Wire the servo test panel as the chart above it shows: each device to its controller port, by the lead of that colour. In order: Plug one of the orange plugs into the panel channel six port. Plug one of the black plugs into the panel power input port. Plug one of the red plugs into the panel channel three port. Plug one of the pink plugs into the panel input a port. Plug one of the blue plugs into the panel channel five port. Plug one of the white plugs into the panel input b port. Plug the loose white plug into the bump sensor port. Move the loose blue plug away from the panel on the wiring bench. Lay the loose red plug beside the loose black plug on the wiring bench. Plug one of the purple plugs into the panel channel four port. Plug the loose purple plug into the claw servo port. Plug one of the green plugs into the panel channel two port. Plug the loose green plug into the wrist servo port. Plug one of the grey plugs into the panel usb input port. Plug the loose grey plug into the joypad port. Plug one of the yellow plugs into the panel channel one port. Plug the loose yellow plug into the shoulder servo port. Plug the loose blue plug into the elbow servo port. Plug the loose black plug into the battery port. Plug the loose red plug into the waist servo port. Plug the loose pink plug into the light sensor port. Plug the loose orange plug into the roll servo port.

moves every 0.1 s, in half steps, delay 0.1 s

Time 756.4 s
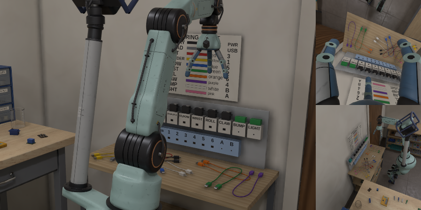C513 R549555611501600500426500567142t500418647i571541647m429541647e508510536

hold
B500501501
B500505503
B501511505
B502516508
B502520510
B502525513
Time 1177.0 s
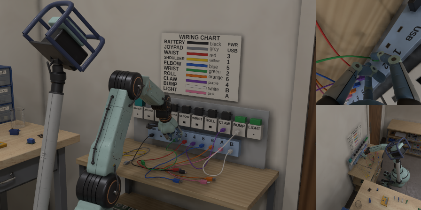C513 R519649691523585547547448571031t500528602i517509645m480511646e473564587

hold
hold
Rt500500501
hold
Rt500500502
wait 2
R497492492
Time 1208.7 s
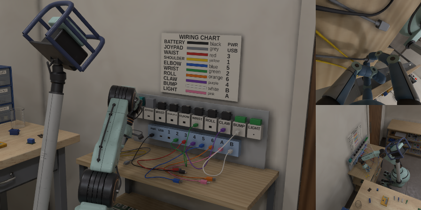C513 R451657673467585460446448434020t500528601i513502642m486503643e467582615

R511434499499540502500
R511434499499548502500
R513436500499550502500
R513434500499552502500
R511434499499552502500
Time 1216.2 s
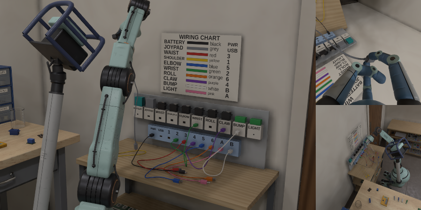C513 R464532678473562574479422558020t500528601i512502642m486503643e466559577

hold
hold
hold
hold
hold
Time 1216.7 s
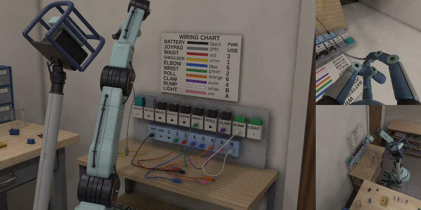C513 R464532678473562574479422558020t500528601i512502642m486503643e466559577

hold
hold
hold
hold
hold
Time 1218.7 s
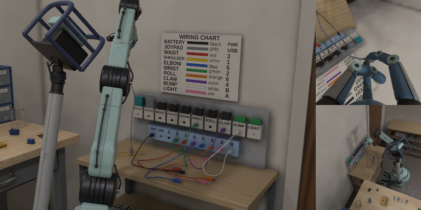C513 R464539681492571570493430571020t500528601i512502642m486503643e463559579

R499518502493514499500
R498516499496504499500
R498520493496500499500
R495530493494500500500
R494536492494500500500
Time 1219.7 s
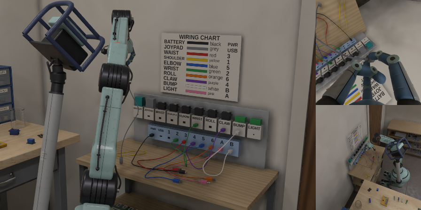C513 R461557676497580560496440580020t500528601i512502642m486503643e465556566

R481566457484500500500
R480566456483500498500
R480568456482500500500
R487570457483500501500
R503576460487506500500
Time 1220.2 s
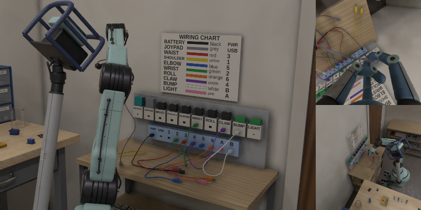C513 R457577664498588548496452588020t500528601i512502642m486503643e467555554

R522580466492512501500
R540584471496518502500
R553588475502522501500
R561592476503524500500
R561588481504524498500
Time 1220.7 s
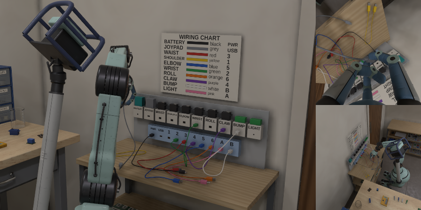C513 R468601656505589546512454588020t500528601i512502642m486503643e465554541

R558582503504524498500
R556576524503524500500
R556570548503522500500
R553564567504520498500
R552562577504520498500
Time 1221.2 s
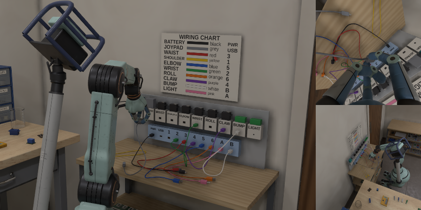C513 R484622664515587546530451582020t500528601i513502642m486503643e462554551

R550560580504520498500
R550560580505520497500
R550560580505520497500
R550558577504518498500
R547554575504516498500
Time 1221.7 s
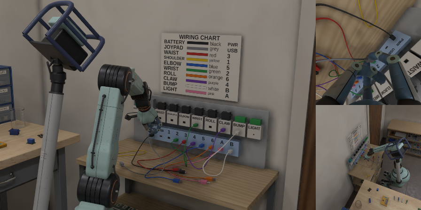C513 R498638686524586545544449574020t500528601i513502642m486503643e466558576

R540546564504512498500
R532536554503508497500
R523522538
R512512523
R505504510
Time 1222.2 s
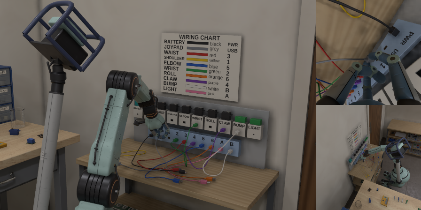C513 R505647698528585545548448570020t500528601i513502642m486503643e470565590

R502500504
hold
hold
hold
R493502508503500500500
R487506515504500498500
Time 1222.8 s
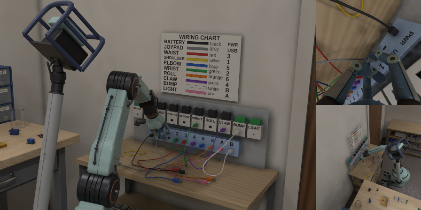C513 R505647699528585545548447570020t500528601i513502642m486503643e470565591

R483510523505500497500
R481510526508500497500
R482508524507500498500
R483508523505500497500
R493506518
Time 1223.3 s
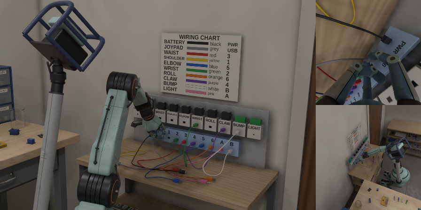C513 R501649705530581550547442567020t500528601i513502642m486503643e469567595

R503502515
R507500514
R508500512
R508500512
R508500512
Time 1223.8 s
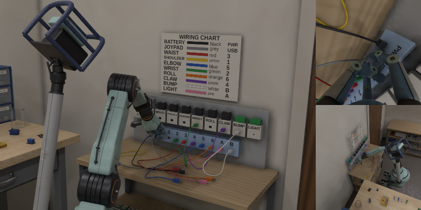C513 R501649709531581550546441566020t500528601i512500642m486501642e469569597

R506502511
hold
R503502505
hold
hold
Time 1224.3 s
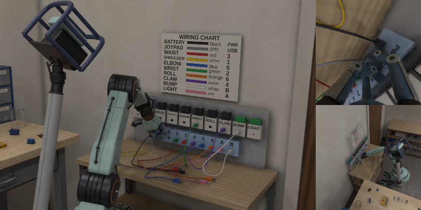C513 R502649710531581550546441566020t500528601i512498641m486499641e469569598

R505502507503500503500
R505502510506500505500
R505502512503500497500
R505504512498500490500
R507504514501500496500
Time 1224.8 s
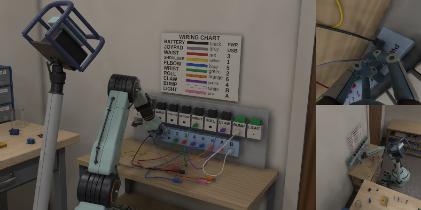C513 R502649710532580551545440566021t500528601i512497640m486497640e469569599

R508504512506500505500
R510504513
R508504515501498498500
R507506514501498496500
R502506507501500496500
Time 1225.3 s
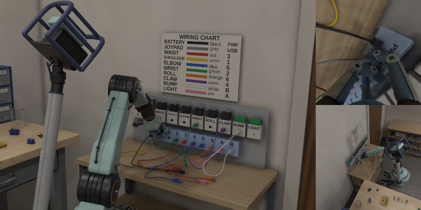C513 R503650712532579553545438564020t500528601i511497640m485498641e470570599

hold
hold
R500500503499500502500
R500500500497500503500
R500500500496500505500
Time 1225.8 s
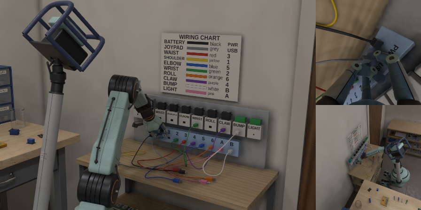C513 R503650712532579552546439565020t500528601i511498640m485499642e470570599

R498498499
R499498502497498500500
R499500502
hold
hold
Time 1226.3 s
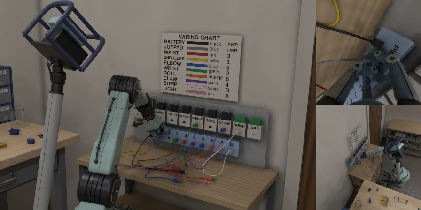C513 R503650712531580551546441566020t500528601i511500641m485500642e470570600

Ri503504500m500503498
Rt500500501i508505499m492505499
hold
Ri508504498m492505498
Rt500500501i509507502m493506501
Ri505506504m498505503
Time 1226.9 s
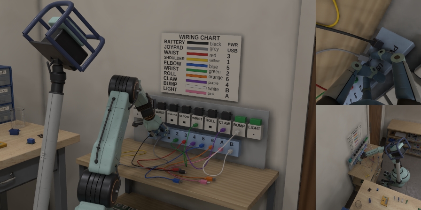C513 R503650712531580551546441566031t500528602i519504639m478505640e470570600

Rt500500499i501506505m500503504
Rt500500498i497507504m503501503
Ri495509503m505501503
Ri495512504m506503503
Ri497514503m506504502
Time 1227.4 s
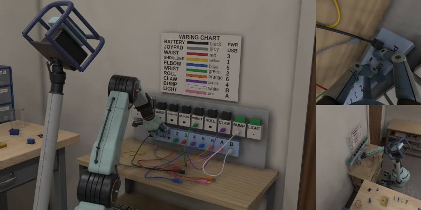C513 R502650712531580551545441566033t500528600i521507644m478508645e470570599

Rt500500501i500515503m504505501
Ri492513502m509506501
Rt500500502i488510501m510506501
Ri484508500m511506501
Ri487509500m507506501
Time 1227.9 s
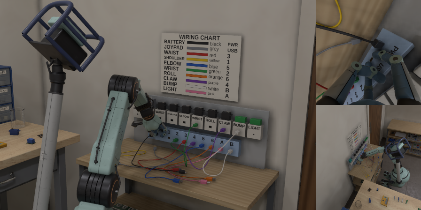C513 R502650711530580551545441567024t500528602i513509646m488509647e470570599

Ri496509502m500507501
Ri508510504m492508501
hold
hold
hold
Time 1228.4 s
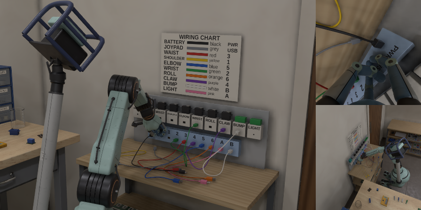C513 R502650711531581551546441566020t500528603i506509645m489509645e470570599

hold
hold
R498492496
R490480484
R478464465499494502500i512498501m496497501
R467452450499486502500i511492499m498494500
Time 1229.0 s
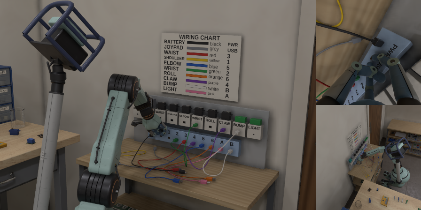C513 R501647708530580551545441567032t500528602i513517648m484515647e468566594

R459450438499472502500i505493498m500495499
R462462446499468502500i499498499
R482480472i497501500
R495496493i497501500
hold
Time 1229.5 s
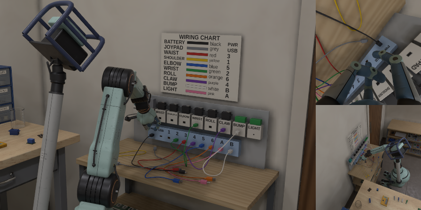C513 R493637697520581556533441574029t500528602i518509647m483510646e467560581

Ri499500500
hold
R497496495500496500500
R492492488498490499500
R479480466498476499500
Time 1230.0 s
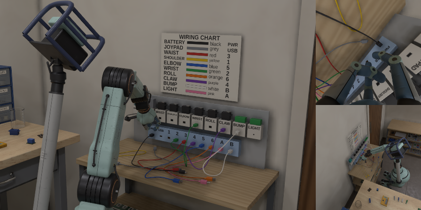C513 R492637696519581555531441575029t500528602i517510647m483510646e466560579

R462466443497460500500
R454468434497448500500
R453484438497444500500
R459504446497444500500
R464518453497446500500
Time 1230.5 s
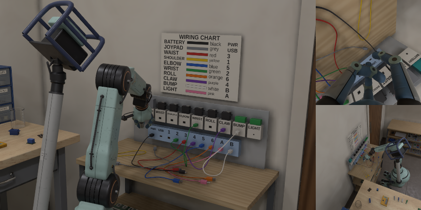C513 R481631681496582557497443582028t500528602i517510647m483510646e463555564

R464524459497444500500
R464526459497444500500
R464528459496444499500
R466526460497446497500
R465528461498446499500
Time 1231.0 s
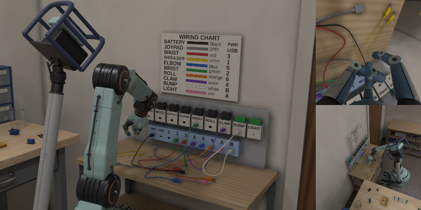C513 R471638669470584546456445571028t500528602i517510647m483510646e463555564

R465528461498444499500
R465528464497446497500
R465530464497448497500
R471534470498456499500
R477540478500468500500
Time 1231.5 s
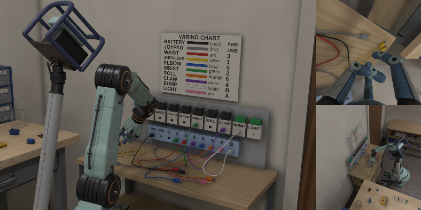C513 R461646658454585526426448541029t500528602i517510647m483510646e464556568

R486536488500484500500
R495526496500494500500
R501516498
hold
R500500500
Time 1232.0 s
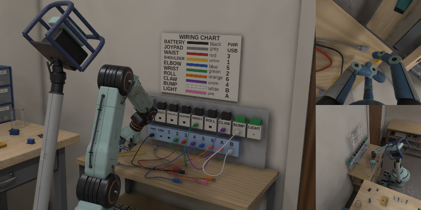C513 R459653655451585520421447532028t500528602i517510647m483510646e465557571

hold
Ri505503500m495503500
Ri506504500m494504500
hold
hold
hold
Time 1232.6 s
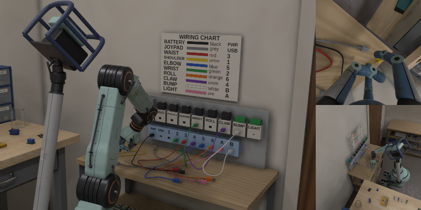C513 R459653655452585520421447533037t500528602i522513647m478513646e465557571

Ri501500500m499500500
hold
hold
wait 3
R502518501498498499500
R502534504498496499500
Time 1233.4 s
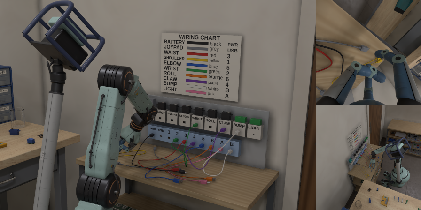C513 R459654655452585520421448532038t500528602i523513647m477513646e466557572

R502544504500496500500
R503548503500496500500
R502540501
R502528501
R500514500
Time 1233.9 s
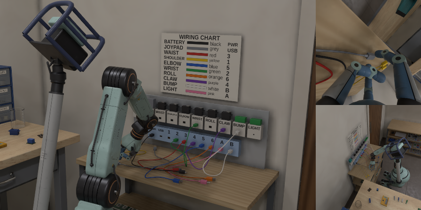C513 R459665656451585518420448530038t500528603i523513647m477513646e468560579

hold
hold
hold
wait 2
Ri491495500m509495500
Ri485492495m514492495
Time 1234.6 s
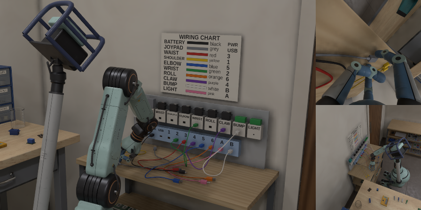C513 R459666656451585518420448530038t500528602i523513647m477513646e468560580

Ri483490492m517490492
Ri483490491m517490491
Ri483492490m517492490
Ri482495489m518495489
Rm518498490
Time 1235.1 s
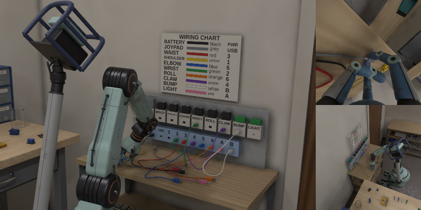C513 R459666656451585518420448530021t500528602i513503643m487503643e468560579

Ri482498490
hold
hold
R500488500
R500474500
R503450503502504501500
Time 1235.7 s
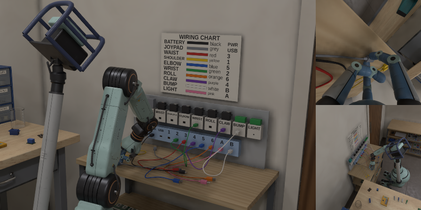C513 R459664656451585518420448530021t500528603i513502642m487502642e468559578

R506430508502512501500
R512414513500526500500
R516402519499536502500
R519398521500540503500
R519400524502542501500
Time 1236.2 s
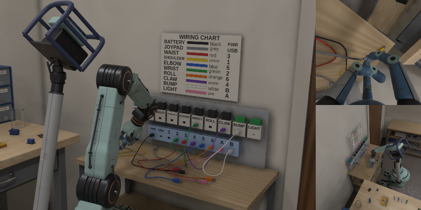C513 R462642660456585529429447547021t500528602i513502642m487502642e463555565

R519400524502544501500
R519400524502544501500
R517400526502544501500
R517398526502544501500
R517398526502544501500
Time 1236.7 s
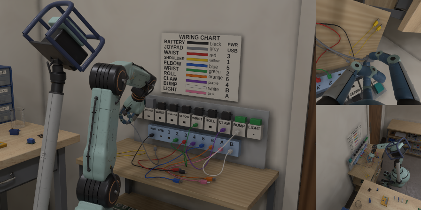C513 R468614667471584546455446571021t500528603i513502642m487502642e461554556

R516400527503542500500
R516402527503542500500
R516402527504542501500
R518396528506538502500
R517394526509530502500
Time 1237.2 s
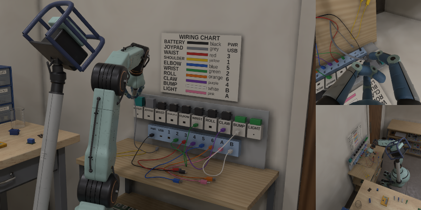C513 R473586675491583556486444581021t500528602i513502642m487502642e463554559

R517394523514518502500
R517390520518508500500
R517392517521502500500
R515398516521500500500
R512410513518500500500
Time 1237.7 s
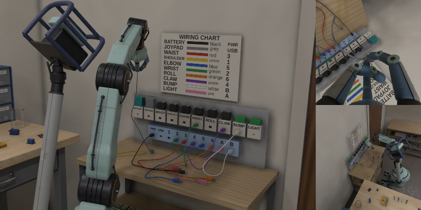C513 R478555681497573568497432573021t500528603i513502642m487502642e464556568

R511422515516498500500
R511428515514498502500
R510436513513500500500
R508454509510500501500
R505472507506500500500
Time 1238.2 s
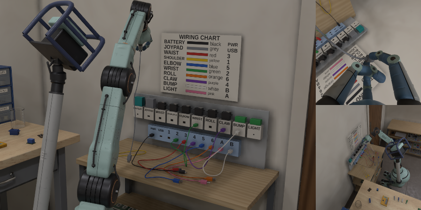C513 R481535684496564577497423564021t500528602i513502642m487502642e467561582

R503486503
hold
hold
hold
hold
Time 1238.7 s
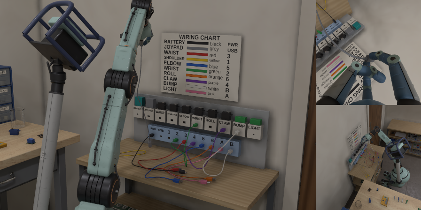C513 R481532685496563578497422563021t500528603i513502642m487502642e468563586

hold
hold
hold
hold
hold
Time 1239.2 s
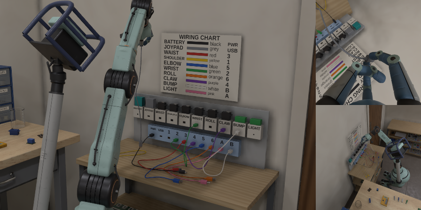C513 R481532685496563578497422563021t500528602i513502642m487502642e468562586

hold
hold
hold
hold
hold
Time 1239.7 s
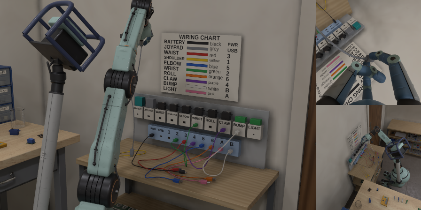C513 R481532685496563578497422563021t500528603i513502642m487502642e468562586

hold
hold
hold
hold
hold
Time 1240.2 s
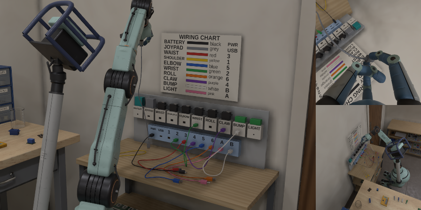C513 R481532685496563578497422563021t500528602i513502642m487502642e468562586

hold
hold
hold
hold
hold
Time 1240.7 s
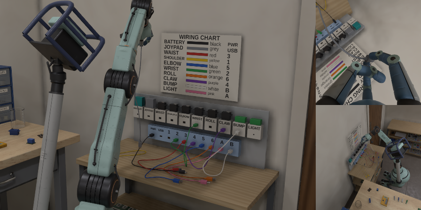C513 R481532685496563578497422563021t500528603i513502642m487502642e468562586

hold
hold
hold
hold
hold
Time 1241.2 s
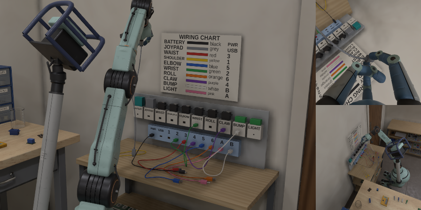C513 R481532685496563578497422563021t500528602i513502642m487502642e468562586

hold
hold
hold
hold
hold
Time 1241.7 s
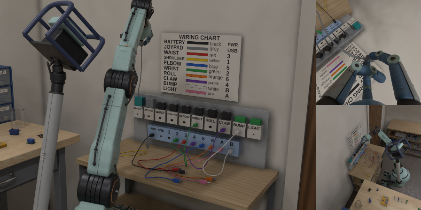C513 R481532685496563578497422563021t500528603i513502642m487502642e468562586

hold
hold
hold
hold
hold
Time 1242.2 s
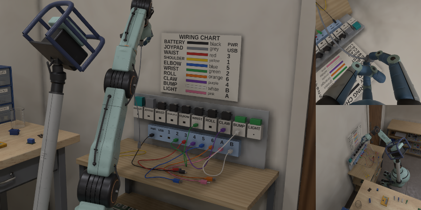C513 R481532685496563578497422563021t500528602i513502642m487502642e468562586

hold
hold
hold
hold
hold
